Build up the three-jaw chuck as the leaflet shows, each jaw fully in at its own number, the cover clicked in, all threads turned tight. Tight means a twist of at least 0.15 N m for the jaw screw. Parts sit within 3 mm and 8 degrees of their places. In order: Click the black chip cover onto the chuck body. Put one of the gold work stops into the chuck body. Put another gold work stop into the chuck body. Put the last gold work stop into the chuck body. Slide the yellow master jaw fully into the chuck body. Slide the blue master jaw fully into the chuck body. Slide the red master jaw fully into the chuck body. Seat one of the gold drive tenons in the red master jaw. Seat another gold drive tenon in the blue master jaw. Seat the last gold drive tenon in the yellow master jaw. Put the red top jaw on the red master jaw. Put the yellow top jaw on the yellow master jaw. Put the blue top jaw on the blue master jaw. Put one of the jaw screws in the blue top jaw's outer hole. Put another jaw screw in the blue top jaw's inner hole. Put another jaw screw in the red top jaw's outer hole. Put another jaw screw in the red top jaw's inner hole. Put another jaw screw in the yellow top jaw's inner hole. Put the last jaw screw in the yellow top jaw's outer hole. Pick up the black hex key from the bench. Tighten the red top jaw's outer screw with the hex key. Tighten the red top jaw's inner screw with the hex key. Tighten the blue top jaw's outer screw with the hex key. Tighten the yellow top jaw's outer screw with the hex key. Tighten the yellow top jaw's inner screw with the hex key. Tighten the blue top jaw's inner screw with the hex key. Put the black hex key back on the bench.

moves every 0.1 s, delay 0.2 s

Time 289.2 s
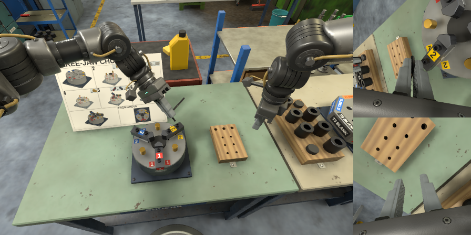C552 R568621338500600500550500587025e615523311 L495615342558572461440570538005e409554326

L500501499502509503500
L501502498504515505500
L501503497505519506500
L500503497508525507500
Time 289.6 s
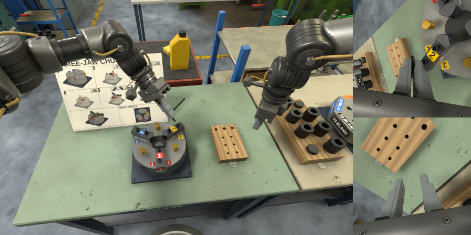C552 R568621338500600500550500587025e616523311 L495615341553573458441568544005e415550327

L499503497510529508500
L499503498511532507500
L499503498512533506500
L500503499512532505500
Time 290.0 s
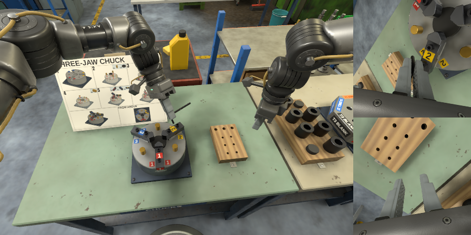C552 R568621338500600500550500587025e615523310 L495616340534581452452559565005e429541328

L500503500513532504500
L500503501513532502500e532476490
L500503501513532500500
L501503501513532499500
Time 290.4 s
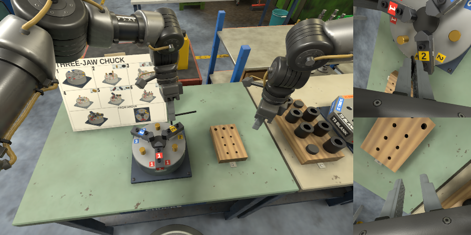C552 R568621338500600500550500587025e615523311 L495618340505591458487542590005e450529325

L503503501513532498500
L504502502513532496500
L504502502512532495500
L505502502511532493500
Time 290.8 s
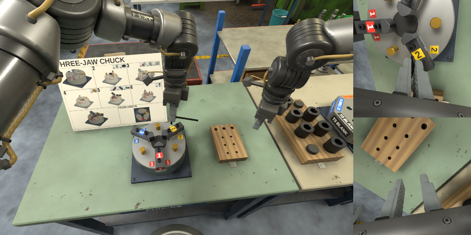C552 R568621338500600500550500587025e615523311 L495619341493596473522528593005e455524323

L505502502511532493500
L505501501509528492500
L505501501507524493500
L504501501504518494500e493493499
